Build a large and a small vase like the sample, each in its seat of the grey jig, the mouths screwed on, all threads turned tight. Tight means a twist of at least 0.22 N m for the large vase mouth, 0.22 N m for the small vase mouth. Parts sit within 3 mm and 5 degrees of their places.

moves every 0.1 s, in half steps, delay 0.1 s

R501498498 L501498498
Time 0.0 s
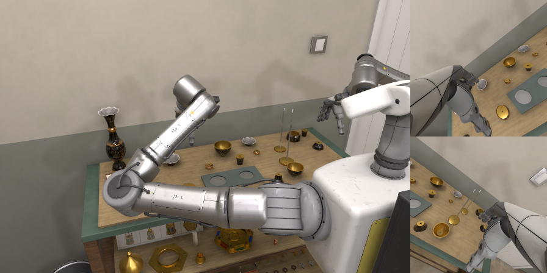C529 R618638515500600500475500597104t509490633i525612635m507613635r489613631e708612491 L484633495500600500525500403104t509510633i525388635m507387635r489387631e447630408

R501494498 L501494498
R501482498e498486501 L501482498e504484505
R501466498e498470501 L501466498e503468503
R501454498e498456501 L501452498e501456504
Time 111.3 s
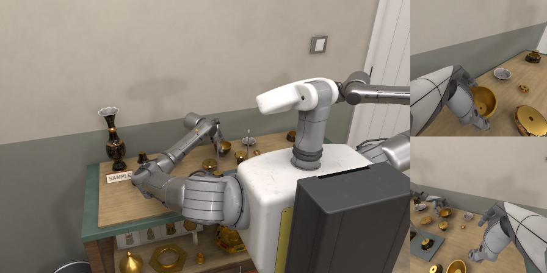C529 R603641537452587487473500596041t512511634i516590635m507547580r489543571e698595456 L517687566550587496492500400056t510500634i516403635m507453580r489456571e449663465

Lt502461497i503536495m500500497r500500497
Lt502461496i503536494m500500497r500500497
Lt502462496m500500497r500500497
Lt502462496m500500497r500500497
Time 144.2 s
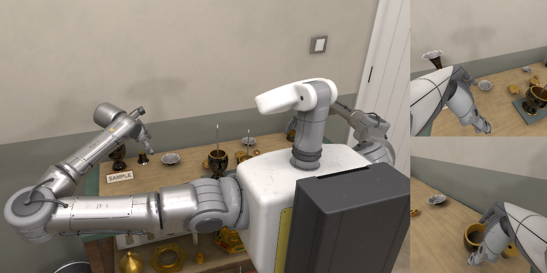C529 R611695599460587471441500581052t511504634i516597635m507547580r489544572e656642508 L448641494548587513527500404066t510505634i516393635m507453580r489457571e403621380

Rt501505500i500494500
Rt501505500i500494500
Rt501505500i500494500
Rt500500501i500499500
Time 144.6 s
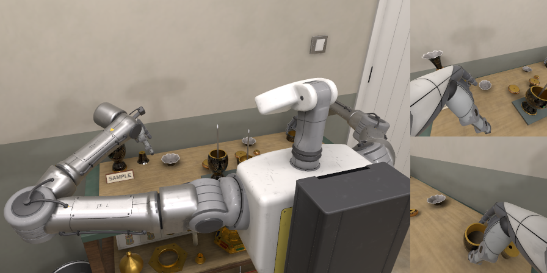C529 R611695599459587471441500581043t512509634i516590635m507547580r489544572e656642508 L448641494548587513527500404066t510505634i516393635m507453580r489457571e403622380

Rt501511500i501489500m500500499r500500499
Rt501522498i502478498m500500497r500500497
Rt502531495i503470495m500500496
Rt502530495r500500497
Rt502530495m500500497r500500497
Rt502529495m500500497r500500497
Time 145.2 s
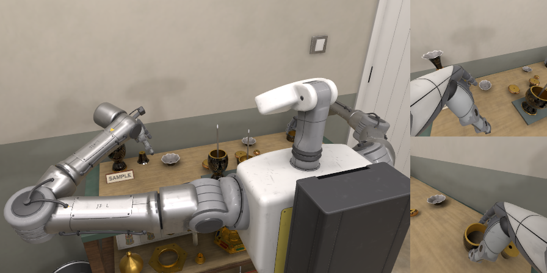C529 R611695599460587471441500581040t512511634i517589636m507547576r489544568e656642508 L448641494548587513527500404066t510505634i516393635m507453580r489457571e403621380

Rt502529495m500500497r500500497
R501494496t502529495m500500497r500500497
R501480496t502529495m500500497r500501497
R499460496t502529495m500500497r500501497
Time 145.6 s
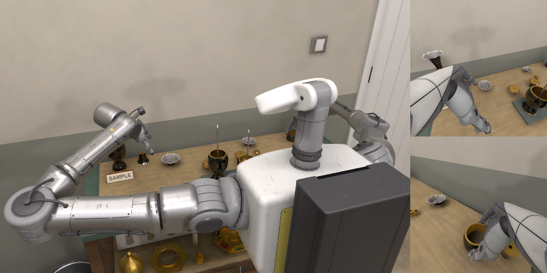C529 R611695599460587471441500581040t512511634i517589636m507547572r489544564e656642508 L448641494548587513527500404066t510505634i516393635m507453580r489457571e403621380

R490440488t502529495m500500497
R480428474t502529495m500501498r500501498
R465424458t502529495
R453428442t502529495m500501499r499501499e547464475
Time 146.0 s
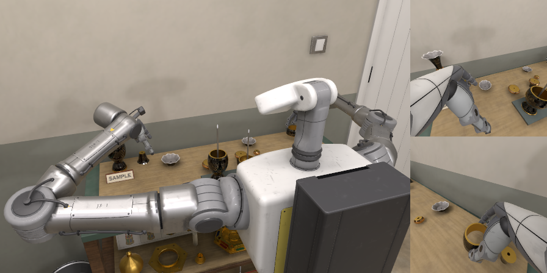C529 R609684597460587471442500581041t512511634i517589636m507547569r489545561e662637506 L448641494548587513527499404066t510505634i516393635m507453580r489457571e403621380

R445434434t502529495
R442438431t502529495
R442442431t502529495r500501500
R442442431t502529495
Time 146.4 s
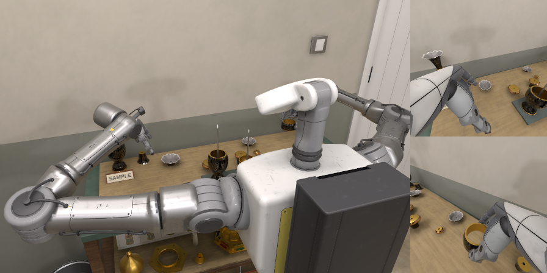C529 R597669584460587471442500581041t512511634i517589636m507548568r488546560e672629500 L448641493548587513527499404066t510505634i516393635m507453580r489457571e403621380

R442444431t502529495
R441444429t502529495
R439442430t502529495e508468492
R439442430t503529495
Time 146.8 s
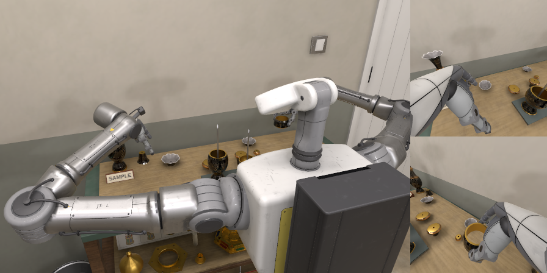C529 R585658569460587471442500581041t512511634i517589636m507548568r489547560e677623496 L448641494548587513527499404066t510505634i516393635m507453580r489457571e403622380

R441444429t503529495
R442446431t503529496
R440444432t503529496
R439444430t503529495
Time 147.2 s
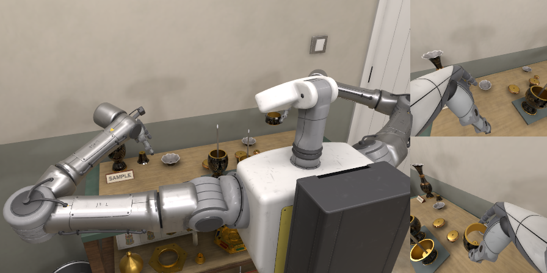C529 R570644552460587471442500581041t512511634i517589636m507548568r489547560e677615496 L448641493548587513527499404066t510505634i516393635m507453580r489457571e403621380

R441446429t503529495
R441448427t503529495
R438454426t503529495e470478521
R436460426t503529495e463478525
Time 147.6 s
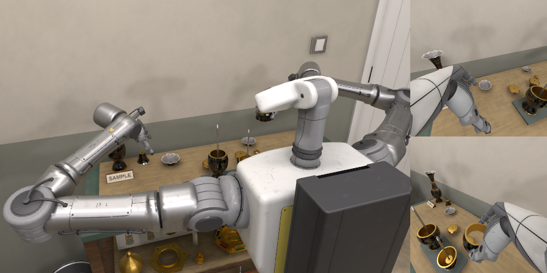C529 R558634539460587471442500581041t512511634i517589636m507548568r489547560e673612498 L448641493548587513527499404066t510505634i516393635m507453580r489457571e403621380

R436472424t503529495
R441492429t503529495
R461526449t503529495
R480556472t503529495
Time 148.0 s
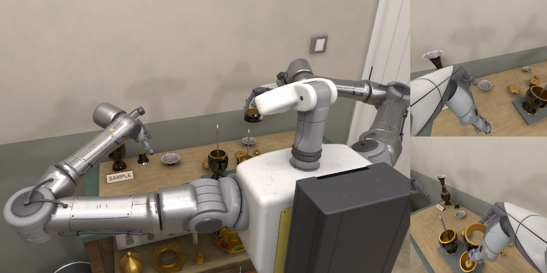C529 R544629523460587471442500581041t512511634i517589636m507548568r489547560e665609504 L448641493548587513527500404066t510505634i516393635m507453580r489457571e403622380

R495582491t503529495
R501596498t503529495
R504600499t503529496
R503600497t503529496
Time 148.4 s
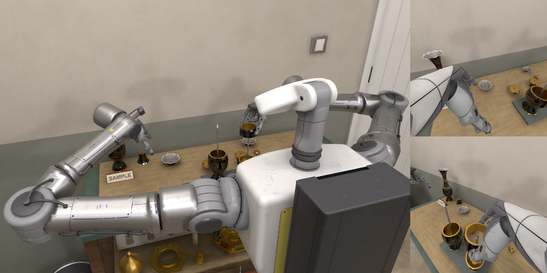C529 R541645520460587471441500581041t512511634i517589636m507548568r489547560e665619505 L448641494548587513527500404066t510505634i516393635m507453580r489457571e403622380

R501592496t503529495
R501578498t503529495e499550496
R502558499t504529495
R504540499t504529495
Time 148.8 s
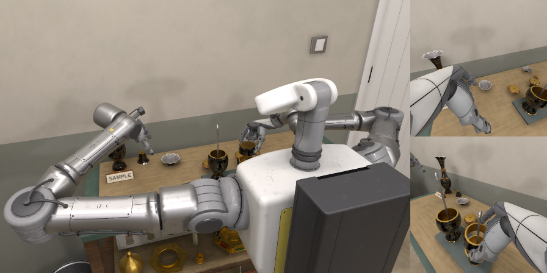C529 R541667520460587470441501581041t512511634i517589636m507548568r489547560e665634504 L448641493548587513527500404066t510505634i516393635m507453580r489457571e403622380

R503520497t504529495
Rt504529496
hold
hold
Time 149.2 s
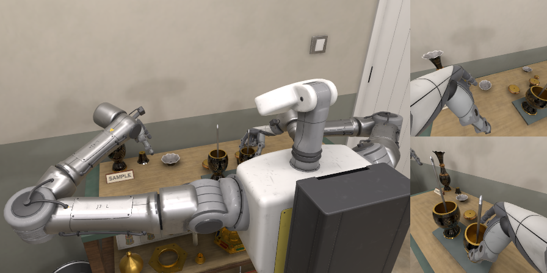C529 R541671520460587471441500581041t512511634i517589636m507548568r489547560e666636504 L448641493548587513527500404066t510505634i516393635m507453580r489457571e403622380

R502506499
R502514499
R501510498
R501502498
hold
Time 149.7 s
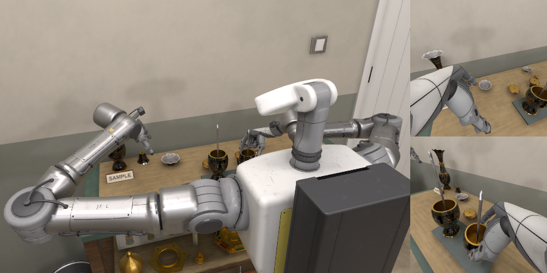C529 R541673520460587470441500581041t512511634i517589636m507548568r489547560e666638503 L448641494548587513527500404066t510505634i516393635m507453580r489457571e403622380

hold
Rt502515499i500485499
R502496499t500499500i500499500
Ri500501500
hold
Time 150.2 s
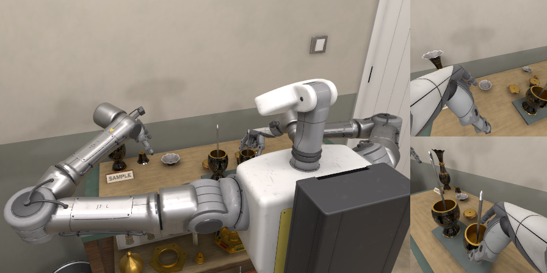C529 R541673520460587471441500581043t512509634i517590636m507548568r489547560e665638503 L448641493548587513527500404066t510505634i516393635m507453580r489457571e403622380

Rt500501500i500501500
Rt500499500
Rt499496500i500505500m500500501
Rt499491500i500509500m500499506r500498505
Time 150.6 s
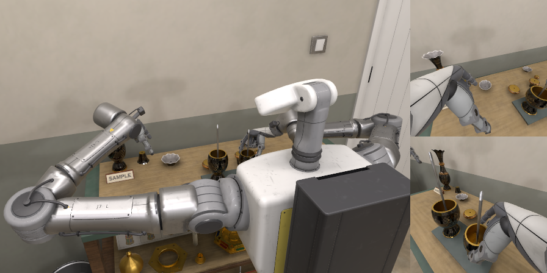C529 R541673520460587471441500581045t512509634i517592636m507548568r489547560e666638503 L448641493548587513527500404066t510505634i516393635m507453580r489457571e403622380

Ri500509500r500499505
Rt499496500i499505500m500500506r500499506
R502496499m499500506r500499505
R510478506m499500506r501499505
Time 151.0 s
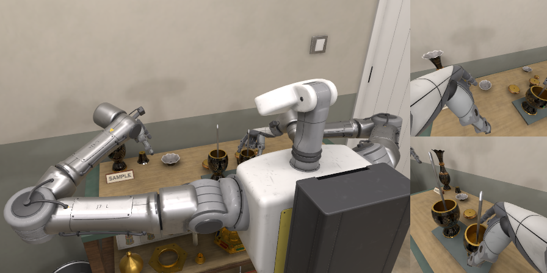C529 R541673520460587471441500581057t510501634i516601636m507547576r489545567e666638503 L448641493548587513527500404066t510505634i516393635m507453580r489457571e403622380

R520458511r501498504
R530440519t501503500i500496500m500500502
R535430528
R525444551500506500500t501503500
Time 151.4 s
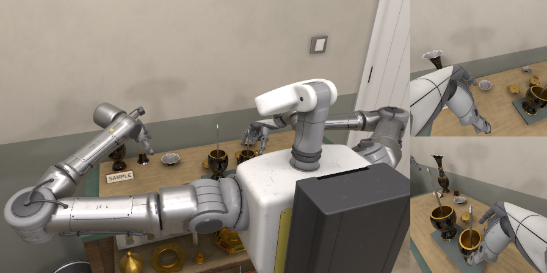C529 R546663524459587471442500581054t511502634i516599636m506547580r490543571e669631502 L448641493548586513527500404066t510505634i516393635m507453580r489457571e403622380

R508474575500512500500t501503500i500497500
R497510588500514500500t500506500i500494500m500500499r500500499
R493538589500514500500t500499500i500501500m500500501r499500500
R494560574502514499500t500502500i500498500m500500501e473542516
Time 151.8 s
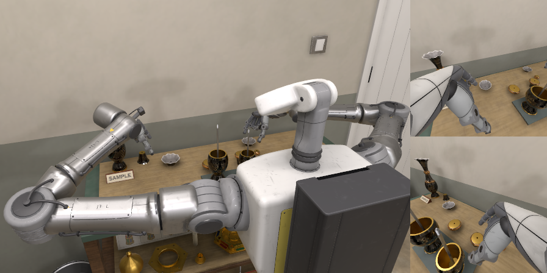C529 R546662543457586474449501586047t511507634i516594636m506547580r489543571e666628504 L448641494548587513527500404066t510505634i516393635m507453580r489457571e403622380

R493572552502512499500t500499500i500502500m500500501e478548510
R490566525502510501500e477548508
R488552508502508501500
R494530500502506499500r501500500
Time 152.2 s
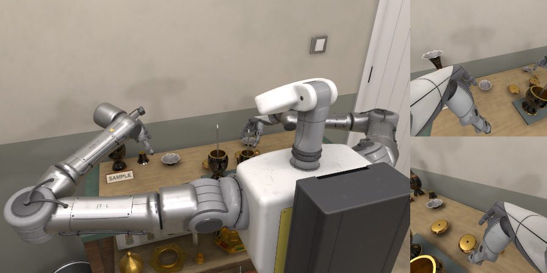C529 R545674550455586477455500589049t511506634i516596636m506547581r489543571e663635506 L448641494548587513527500404066t510505634i516393635m507453580r489457571e403622380

hold
R501500498
hold
R499502498
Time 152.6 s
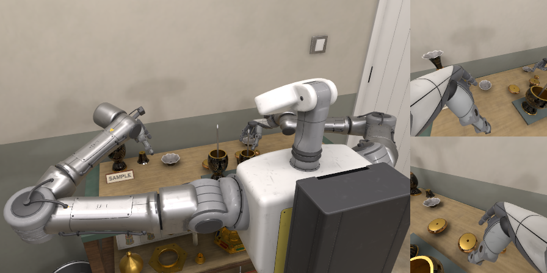C529 R544677550455587478456500590049t511506634i516596636m506547581r490543571e662638506 L448641493548587513527500404066t510505634i516393635m507453580r489457571e403622380

R492516494
R485532490
R480542487
R478544487
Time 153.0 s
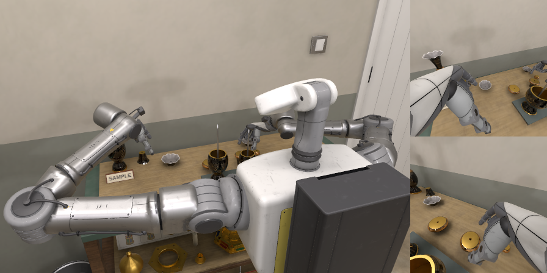C529 R541681549455587478456500590049t511506634i516596636m506547581r490543571e660641506 L448641493548587513527500404066t510505634i516393635m507453580r489457571e403622380

R482532488
R490522492
R495510495t500503500i500497500
R499504498
